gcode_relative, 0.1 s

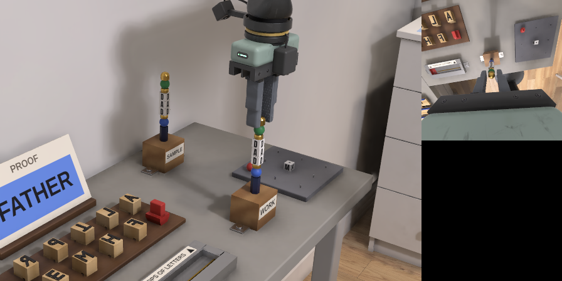R 469 165 177, 0 1 -100, -10 -100 0, 23. Camera 11 1036 572, 48 -77 -41, -84 -55 5

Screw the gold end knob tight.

G91 G1 X0.7 Y0.4 Z-0.4 A0.1 B0.0 C12.1 S23.0
